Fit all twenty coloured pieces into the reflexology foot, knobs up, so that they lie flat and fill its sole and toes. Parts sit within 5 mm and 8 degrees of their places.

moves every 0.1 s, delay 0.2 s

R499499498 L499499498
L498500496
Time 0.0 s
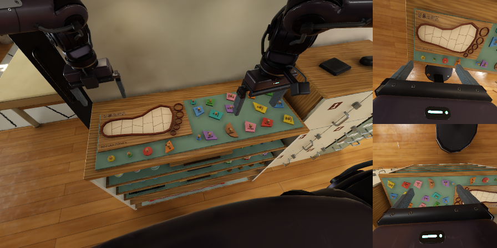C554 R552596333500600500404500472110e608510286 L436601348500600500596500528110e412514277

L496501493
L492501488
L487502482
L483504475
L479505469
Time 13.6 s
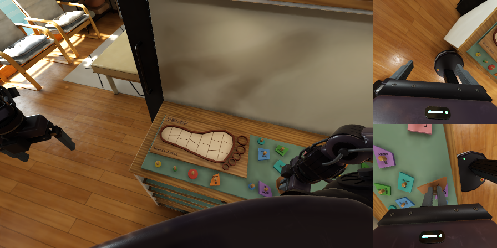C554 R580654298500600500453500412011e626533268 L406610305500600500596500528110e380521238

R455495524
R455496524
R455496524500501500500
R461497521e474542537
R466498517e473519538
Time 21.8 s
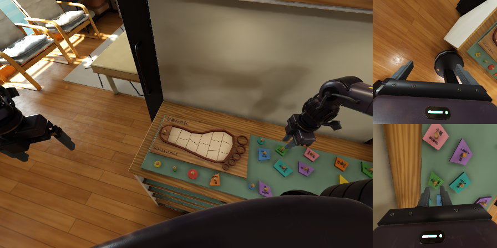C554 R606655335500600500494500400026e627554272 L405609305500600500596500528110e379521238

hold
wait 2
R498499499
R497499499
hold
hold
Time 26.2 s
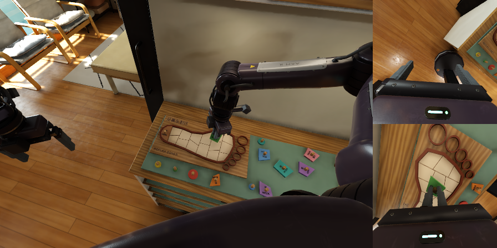C554 R527650344501600499524499403010e587551321 L406610305500600500596500528110e380521238

R448501504500495500500
R448502505500494500500e446502511
R450505505501494501500
R460511504501495501500
R472517502500496500500
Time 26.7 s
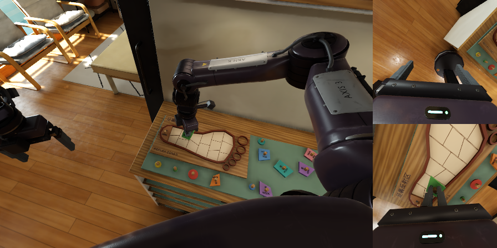C554 R497651347501600500535499406010e560553328 L406610304500600500596500528110e380521237

R486518501
R497516500
R502509500
R502502499
hold
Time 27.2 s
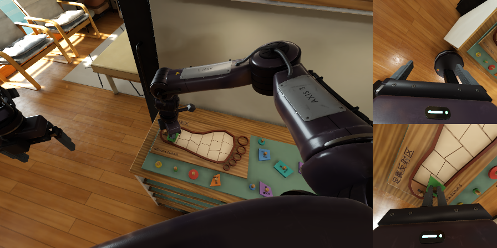C554 R487660348501600500539499408010e550558328 L406610304500600500596500528110e380521237

hold
hold
hold
R503499500
hold
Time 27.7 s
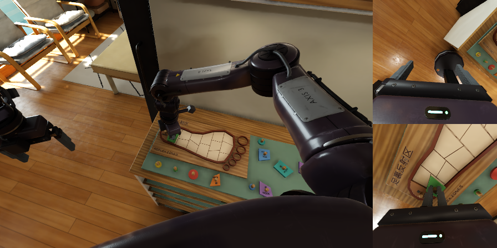C554 R487660348500600500539500408010e550558328 L406610304500600500596500528110e380521237

R503499499
hold
hold
hold
hold
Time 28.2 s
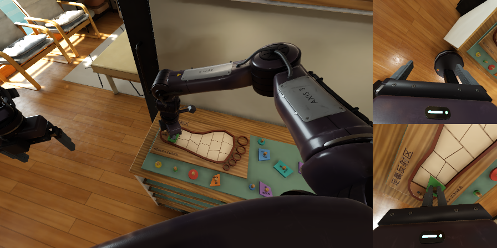C554 R487660348500600500539500408010e551558328 L406610304500600500596500528110e380521237

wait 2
R501501499
R501502500500499500500
R501504500
R501505499
R501505498
R501504498
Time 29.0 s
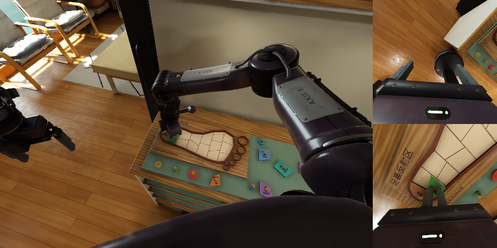C554 R487662349501600500540499408010e550559328 L406610304500600500596500528110e380521237

R501503499
R501502499500500501515
R501501499
hold
hold
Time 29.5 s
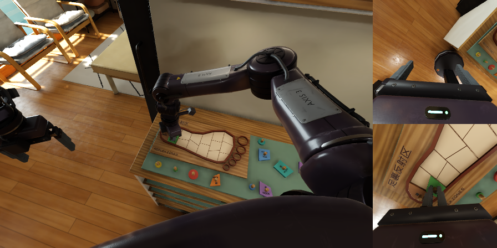C554 R487663349500600500540500408011e550560328 L406610304500600500596500528110e380521237

hold
hold
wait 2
R502489499
R506480497
R521481490501497500500
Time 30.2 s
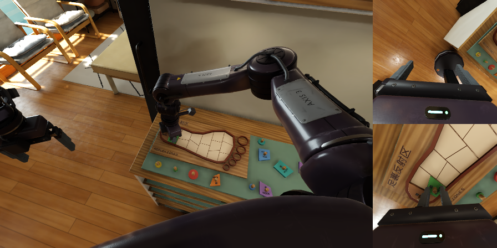C554 R487662348500600500540500408025e551559328 L406610304500600500596500528110e380521237

R538486484500494500500e538487500
R547490479500493500500e545489497
R550493478500493500500e545490494
R551495477499494500500
R550495478499494500500
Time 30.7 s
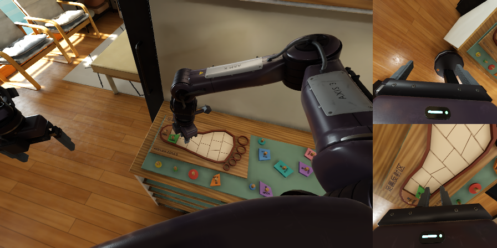C554 R509654339500600500550501413025e571552327 L406609304500600500596500528110e380521237

R550496477500493500500
R550497477500493500500
R550498477500493499500
R550498478500494499500
R550498478500494500500
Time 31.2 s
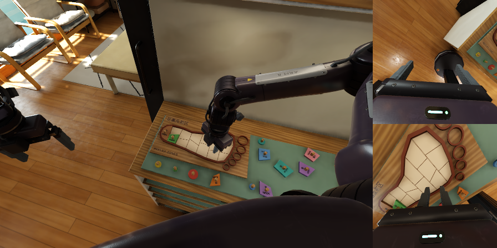C554 R534652328500600501559501420025e599550314 L406609305500600500596500528110e380521237

R550498477499493500500
R550498477499493499500
R550498477500494499500
R549498477500494500500
R550499477500493500500
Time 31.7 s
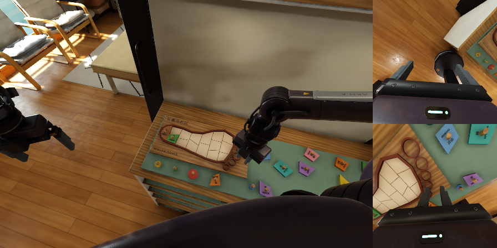C554 R564651314500600500570500428025e622552286 L406609305500600500596500528110e380521238

R550499477500493500500
R549499477500493500500e508497437
R549499477500493499500e502492443
R550499477500494499500
R550499477500494500500
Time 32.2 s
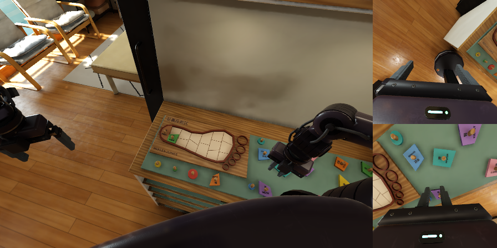C554 R591651302500600500579500438025e629553249 L405610305500600500596500528110e379521238

R550499477500493500500
R549500478500493499500e490492465
R549500478500493499500e490494471
R549500477500493500500e490493475
R549500477500493500500
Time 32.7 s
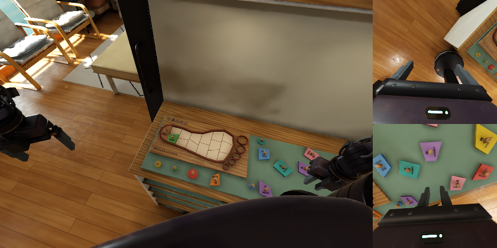C554 R616651291500600500585500447025e624548226 L405609305500600500596500528110e380521239

R549500477500493499500
R549500478501494499500
R549501477500494500500e498496496
R549502477500493500500e500499499
R549502477500493500500
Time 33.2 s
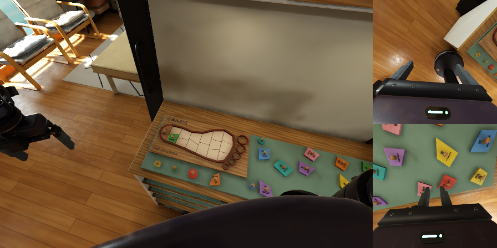C554 R646652278500600500592500460025e621544220 L405610305500600500596500528110e380521239

R548502478500493500500
R544503479500493499500
R538503482500494499500
R527504487500494499500
R517504491500494499500e503506506
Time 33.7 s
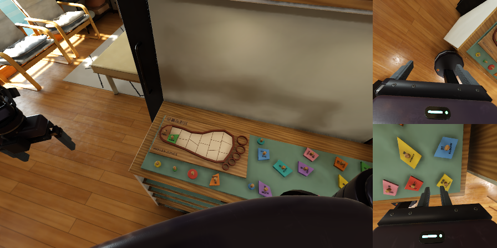C554 R670654267500600500596500472025e623543226 L405610305500600500596500528110e379521239

R507502495500496500500e501505501
R501500498e501502502
Re500500500
hold
R499501499
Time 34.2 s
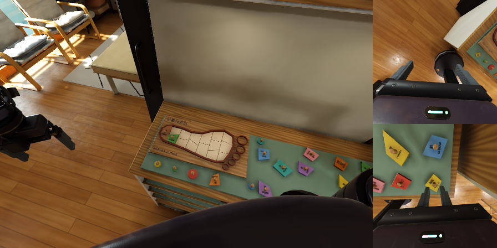C554 R673655266500600500597500477025e624544228 L405610305500600500596500528110e379521239

R499509499
R499517499501500499500
R499519499
R499518499
R499513499
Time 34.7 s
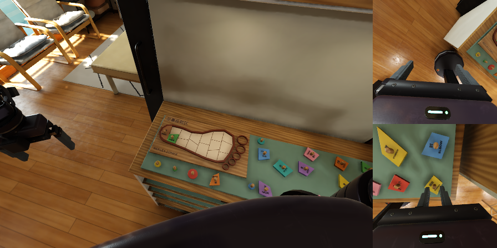C554 R673662266500600500597500476025e624547229 L405609305500600500596500528110e379521239

R499507499
R500502498
hold
hold
hold
hold
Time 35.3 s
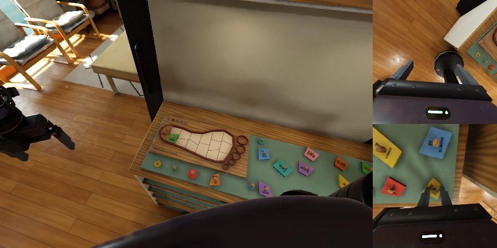C554 R673665266500600500597500476025e625549230 L405609305500600500596500528110e379521239

R498499499
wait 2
R499500499
hold
R499499499
R499499499500500500475
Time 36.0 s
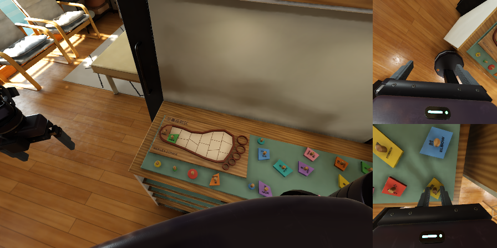C554 R672666266500600500597500476025e625549230 L405609305500600500596500528110e379521239

hold
hold
hold
R500499499
hold
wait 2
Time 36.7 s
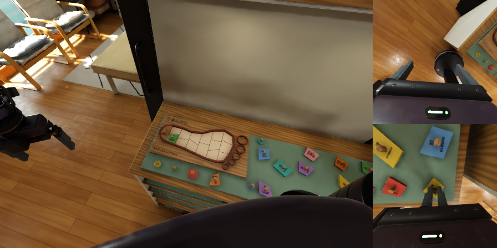C554 R672666266500600500597500476011e625549230 L405609305500600500596500528110e379521239

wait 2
R499489499
R497479500
R484478506500503500500
R468481514500505501500e494493486
R459486519500506501500e494498486
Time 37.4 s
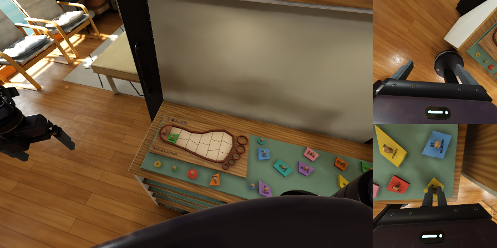C554 R667658268500600500596500474011e624545227 L405609305500600500596500528110e379521239

R454491522500507500500e495500489
R452493523500507500500e497502494
R452494524500506500500e499503497
R453495523500506501500e501506501
R452495523500507501500
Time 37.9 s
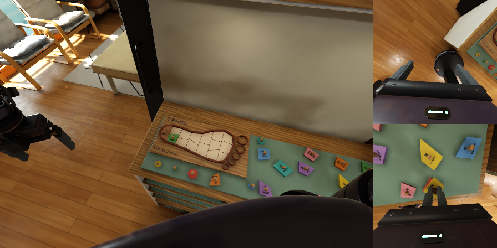C554 R645654280501600500593499463011e621545221 L405609305500600500596500528110e380521239

R452496523500507500500
R452496524500506500500
R452497524500506501500e509510520
R452497523500507501500e509512524 Le501496502
R452497523501507500500e510509530
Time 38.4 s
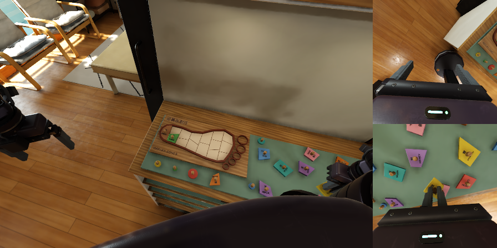C554 R619652293500600500588500452011e625549228 L405610305500600500596500528110e380521239

R452497523500506500500e510510537
R452497523500506500500
R453497523500507500500
R452498523500507500500
R452498523500507501500
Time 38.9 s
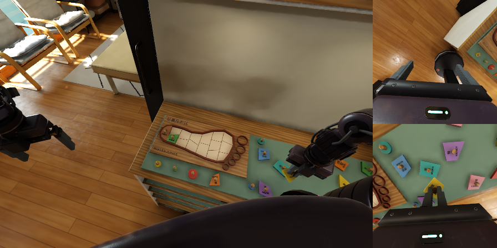C554 R592651307501600500581500441011e629553250 L405610305500600500596500528110e380520239

R452498523500507501500
R452498523500507500500
R452498523500507500500
R453498523501507500500
R453498523501506500500e468497556
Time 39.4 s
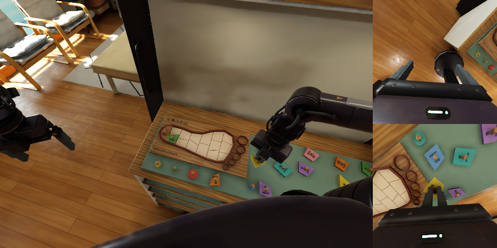C554 R566650320500600500572499431011e623553284 L406610305500600500596500528110e380520238

R452498523500506501500e464495552
R452498523500507501500
R452499523500507500500
R453500523500506500500
R453500523501506500500
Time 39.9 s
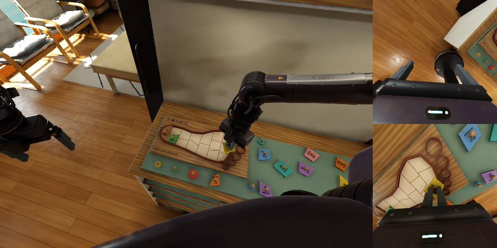C554 R537650335500600499562499422011e603552311 L406610305500600500596500528110e380520238

R453500523501507501500
R453500523500507501500
R453500523500506500500
R453501523501506500500e448502516
R453503523501507500500
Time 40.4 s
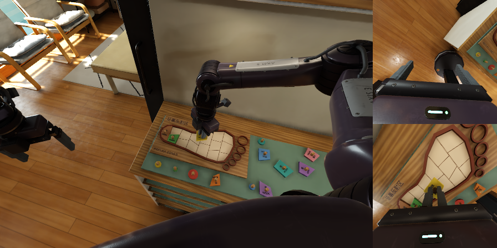C554 R513650347500600499553499415011e578554325 L406610305500600500596500528110e380520237

R455505523501507501500
R463510519501506501500
R473514514501505500500
R487517507
R498515501
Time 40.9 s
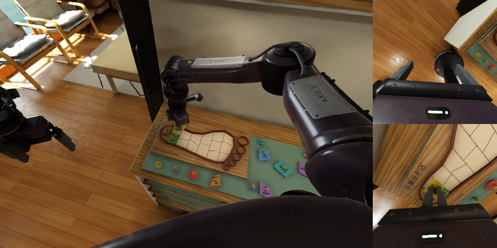C554 R490657359500600500542500409011e553559328 L406610304500600500596500528110e381520237

R503509499500500501500
hold
hold
hold
hold
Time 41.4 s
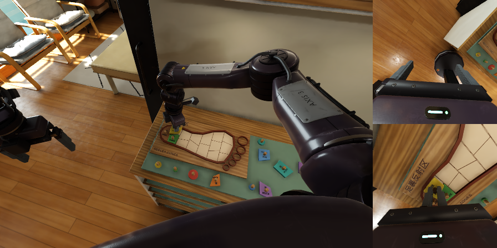C554 R490660359500600500542500409011e551561328 L406610304500600500596500528110e380520237

hold
R502499499
R503499499
hold
hold
hold
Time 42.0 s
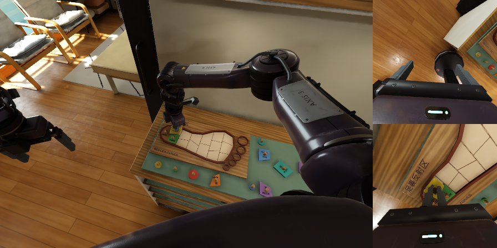C554 R491660359500600500542500409011e551561328 L406610304500600500596500528110e380520237

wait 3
R502501499
R502502499
R501504499
R501505499
R501504499
R501503499
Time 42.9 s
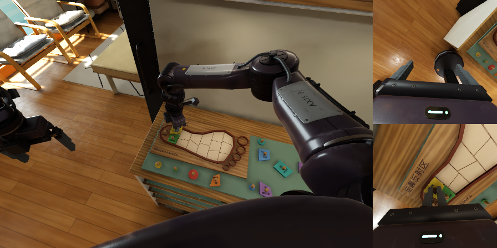C554 R491662359500600500542500409011e551562327 L406610304500600500596500528110e380520237

R501503499
R501503499500500500515
hold
hold
hold
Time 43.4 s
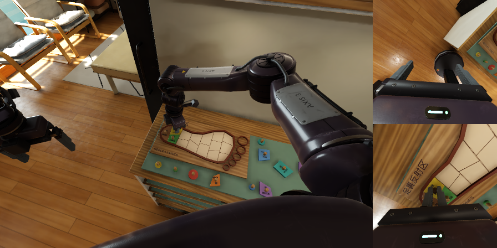C554 R491664359500600500542500409011e550563327 L406610304500600500596500528110e380520237

hold
hold
hold
hold
R502489499
R506480498
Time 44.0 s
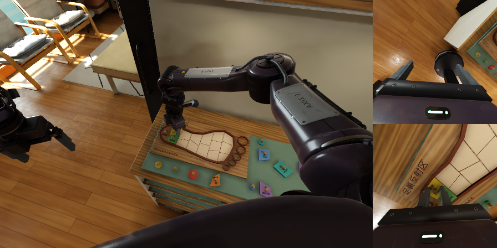C554 R491664359500600500542500409026e550563327 L406610304500600500596500528110e380520237

R521480495
R539485491e537488501
R549489489
R553493487500499500500
R553495487
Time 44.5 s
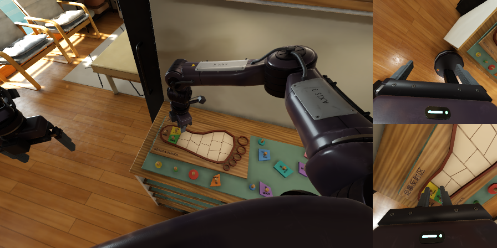C554 R502656356500600500542500409026e567557327 L406610304500600500596500528110e381520237

R552495487
R552496487
R552497487
R553497487500499500500e539493477
R553497487
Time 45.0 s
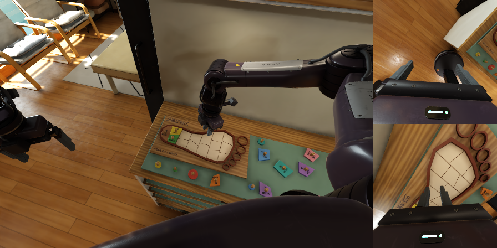C554 R534653349500600500543500410026e594555317 L406610304500600500596500528110e380520237

R552497487
R552498487
R552498487
R552498487500499500500
R552499487
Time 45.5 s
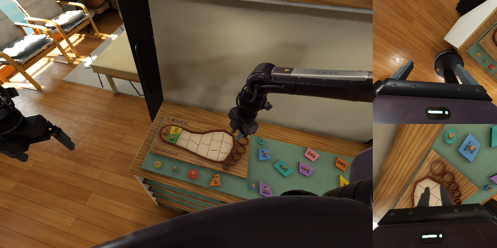C554 R559651343500600500543501410026e615552298 L406609305500600500596500528110e380520238

R552499487
R552499487500499499500
R552499487
R551499487
R551499487
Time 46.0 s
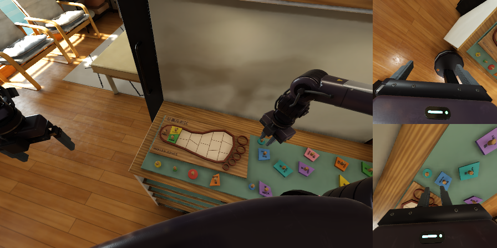C554 R591651335500600500545500411026e626553276 L406609305500600500596500528110e380520238

R551499487e505502473
R551500487e504502477
R552500487500499500500e502503480
R552500487
R551500487
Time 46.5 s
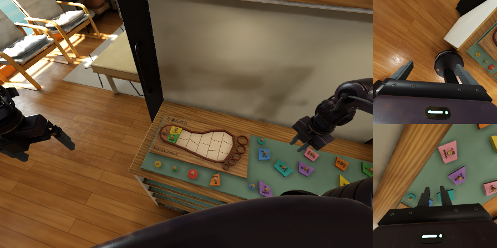C554 R620652329500600500546500411026e629554261 L406610305500600500596500528110e380520238

R551501487
R551501488
R550502487500499499500
R545503488e500502505
R539503490
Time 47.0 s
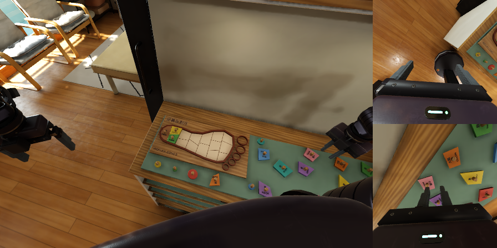C554 R646653323499600500546500411026e629553257 L405610305500600500596500528110e379520238

R528504492
R517504495
R508502497
hold
hold
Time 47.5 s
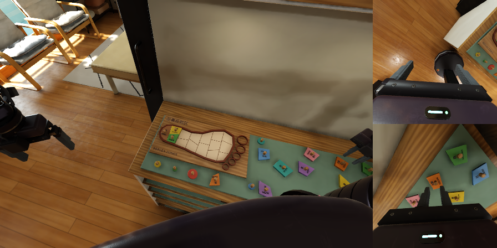C554 R662655319500600500547500412026e629553261 L405609305500600500596500528110e379520238

hold
hold
R499499499
R497499499
hold
hold
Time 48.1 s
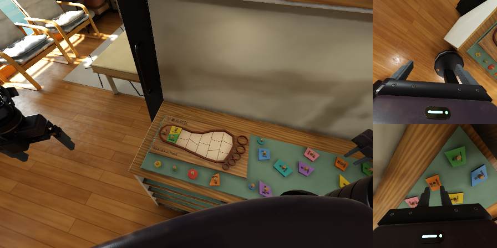C554 R662655319500600500547500412026e629553260 L405609305500600500596500528110e379520238

hold
R499508499500499500500
R498517499
R498520499
R499518499
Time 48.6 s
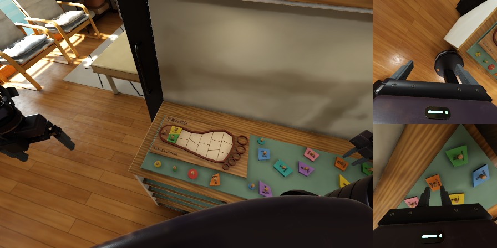C554 R662659319500600500548500412026e629553262 L405609305500600500596500528110e379520238

R499512499
R499506499
R500502499
R500500498
hold
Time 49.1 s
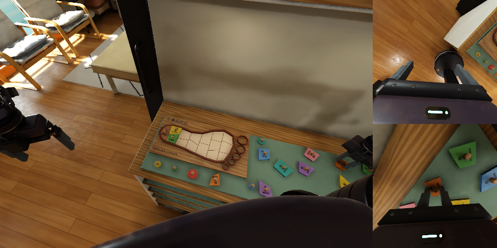C554 R662665319500600500548500412026e628553266 L405609305500600500596500528110e379520238

hold
R499499499500500500474
hold
hold
hold
hold
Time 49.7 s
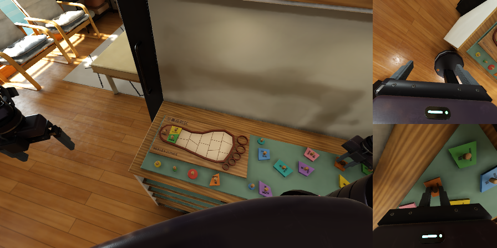C554 R661665319500600500548500412011e628553266 L405609305500600500596500528110e379520238

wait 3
R500489499
R497479499500501500500
R482477501500504500500
R466480504500507500500e501502482
R456484506500509500500e501504485
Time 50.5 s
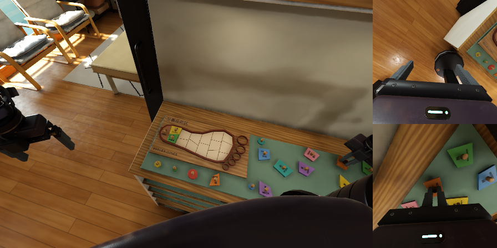C554 R660660319500600500546500411010e629553261 L405609305500600500596500528110e379520238

R450489507500510500500e500504490
R448493507500510500500
R447494507500510501500
R447495507500510501500
R447495507500510501500
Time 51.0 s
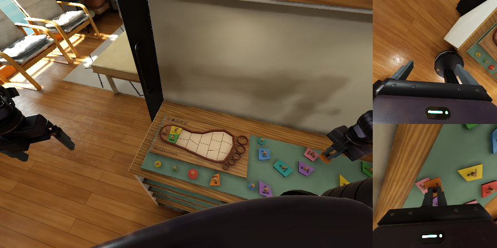C554 R635654323501600500530500405010e629554256 L405610305500600500596500528110e380520238

R447495507500510500500
R448495506500510500500
R447496506500510501500
R447497507500510501500
R448497507500510500500
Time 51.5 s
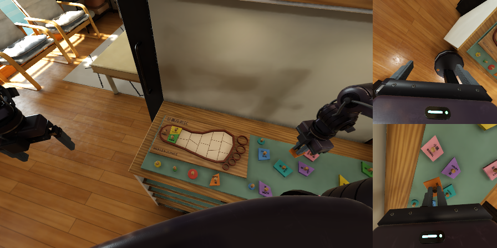C554 R603651328500600500509500400010e628554265 L406609305500600500596500528110e380520238

R448497507500510500500
R447497507500510500500
R447497507500510501500e484496543
R448497506500510501500e479494545
R448498506500510500500e474494547
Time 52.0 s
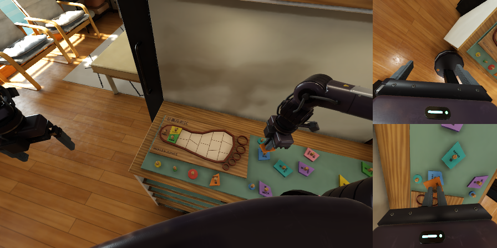C554 R574650332500600500490500401010e623553285 L406610305500600500596500528110e380520238

R448498507500510500500e468496545
R447498508500510501500e466497542
R447499507500510501500e464498539
R448499506500510500500
R448499507501510500500
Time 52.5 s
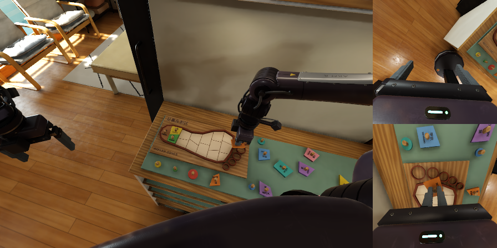C554 R548650336500600500473500404010e606550308 L406610305500600500596500528110e380520238

R448500507501510500500
R448501507500510501500
R449502506500510501500e452504522
R449503507500510500500
R451505507500510500500
